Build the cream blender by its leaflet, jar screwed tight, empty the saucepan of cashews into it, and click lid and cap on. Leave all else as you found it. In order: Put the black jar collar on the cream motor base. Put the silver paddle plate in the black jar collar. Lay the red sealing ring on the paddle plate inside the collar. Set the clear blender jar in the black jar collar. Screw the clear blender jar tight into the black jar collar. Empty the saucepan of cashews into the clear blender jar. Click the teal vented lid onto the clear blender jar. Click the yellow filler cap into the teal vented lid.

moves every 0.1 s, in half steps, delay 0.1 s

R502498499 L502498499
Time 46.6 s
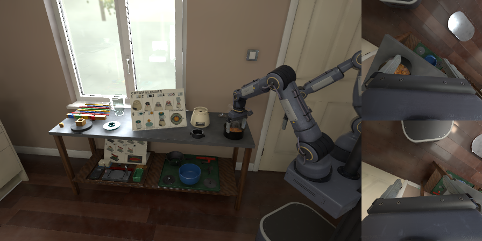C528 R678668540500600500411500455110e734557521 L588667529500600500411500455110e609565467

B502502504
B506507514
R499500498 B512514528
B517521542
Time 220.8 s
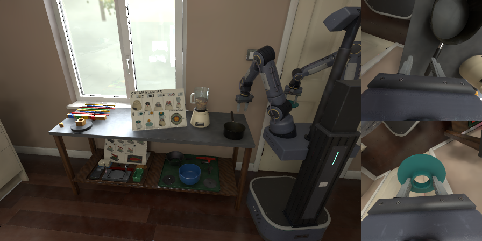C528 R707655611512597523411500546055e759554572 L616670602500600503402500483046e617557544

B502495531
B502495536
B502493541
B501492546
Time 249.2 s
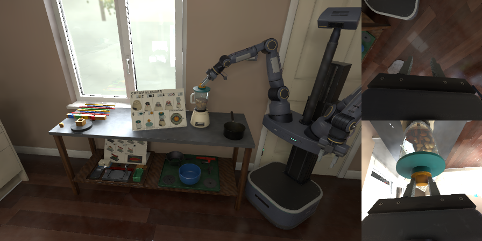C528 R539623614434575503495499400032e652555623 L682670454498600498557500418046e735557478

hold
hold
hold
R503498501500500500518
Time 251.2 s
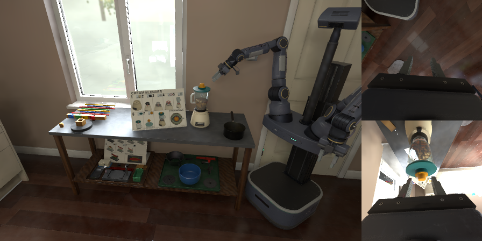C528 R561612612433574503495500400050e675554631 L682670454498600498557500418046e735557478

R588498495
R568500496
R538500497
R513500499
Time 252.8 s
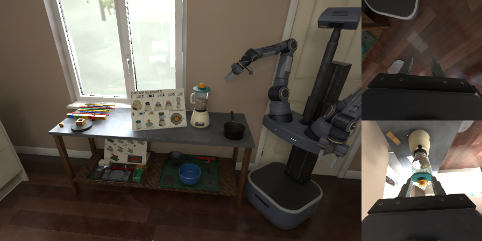C528 R581611610433574504495500400050e692558637 L682670454498600498557500418046e735557478

hold
hold
hold
hold
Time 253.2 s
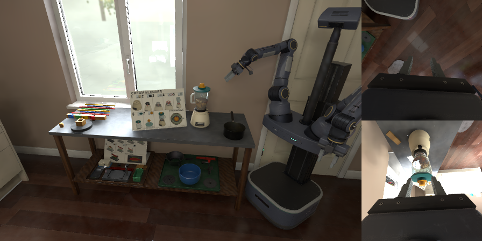C528 R581611610433574504495500400050e692558637 L682670454498600498557500418046e735557478

hold
hold
hold
hold
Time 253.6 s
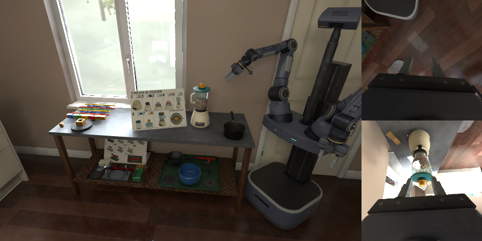C528 R581611610433574504495500400050e692558637 L682670454498600498557500418046e735557478

hold
hold
hold
hold
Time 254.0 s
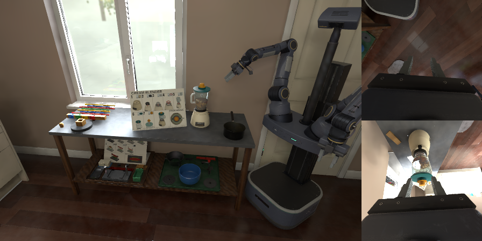C528 R581611610433574504495500400050e692558637 L682670454498600498557500418046e735557478

hold
hold
hold
hold
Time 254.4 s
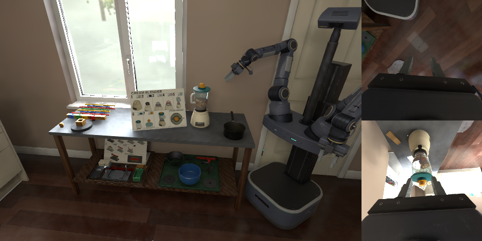C528 R581611610433574504495500400050e692558637 L682670454498600498557500418046e735557478

hold
hold
hold
hold
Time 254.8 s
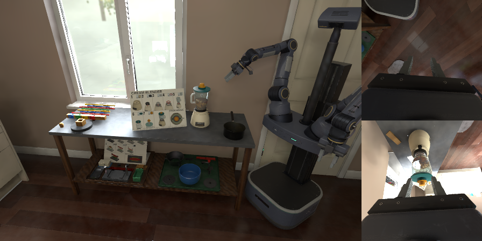C528 R581611610433574504495500400050e692558637 L682670454498600498557500418046e735557478

done
